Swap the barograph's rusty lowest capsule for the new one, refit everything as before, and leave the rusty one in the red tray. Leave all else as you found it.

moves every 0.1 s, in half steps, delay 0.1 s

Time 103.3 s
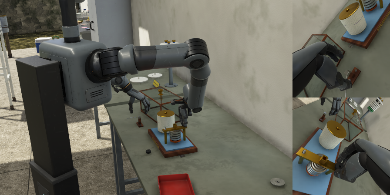C520 R538676646501600500477500597016t517527624i525561625m506559625r487541558e540569556 L479684716500600500401500516068t517496624i527411625m506411625r484412621e375602702

R499498499499390501500
R499498499499392501500
R499498499499390501500
R500498497499390501500
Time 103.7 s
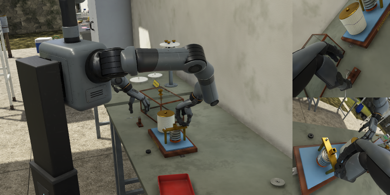C520 R538676646501600501412500548017t517527624i525561625m506559625r487542557e539576567 L478685716500600500401500516068t517496624i527411625m506411625r484412621e375603702

R500498497499390501500e466526599
R501498499497390500500
R501498499499390499500t500517495i499490497m500491496r500501499
R503498497500390500500t501519494i499489497m500490496
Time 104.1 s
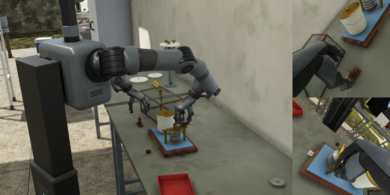C520 R537675645499600500406499467017t517527624i525562625m506559625r487542557e532582588 L478685717500600500401500516068t517496624i527411625m506411625r484412621e375602702

R503498497499390499500t501520493i499488496m500489495
R503498500499390499500e471486544
R503498500499390499500
R503498500500388500500
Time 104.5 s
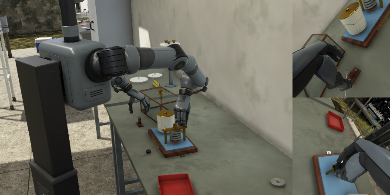C520 R537675645499600500461499408016t516527623i525561625m506560625r486543556e525581600 L478685716500600500401500516068t517496624i527411625m506411625r484412621e375602702

R503498500500390500500e496454510
R504498501500390500500
R503498503501390499500
R501498501501390499500
